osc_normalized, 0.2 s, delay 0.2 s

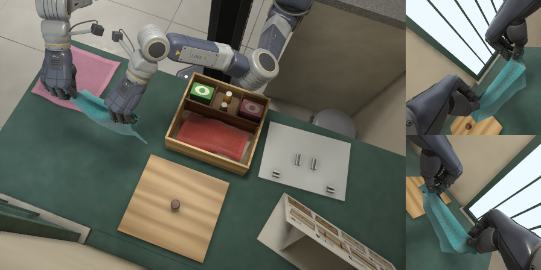R 587 -297 304, 10 0 -99, 96 28 10, 1, tips 14 35 126, 20 51 126, 4 50 127, -13 47 122, -27 49 109. L 596 -141 307, 10 0 -100, -91 40 -9, 0, tips 14 -37 126, 20 -53 126, 4 -52 126, -13 -47 122, -27 -49 110. Base. Camera 896 139 1130, -36 -6 -93, -32 94 7

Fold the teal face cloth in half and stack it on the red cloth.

[0.092, -0.024, -0.130, -0.004, 0.016, 0.000, 1.00, 0.000, 0.000, 0.000, 0.000, 0.000, 0.000, 0.000, 0.000, 0.000, 0.000, 0.000, 0.000, 0.000, 0.000, 0.000, 0.088, -0.022, -0.126, -0.001, 0.018, 0.000, 1.00, 0.000, 0.000, 0.000, 0.000, 0.000, 0.000, 0.000, 0.000, 0.000, 0.000, 0.000, 0.000, 0.000, 0.000, 0.000, 0.000, 0.000, 0.000]
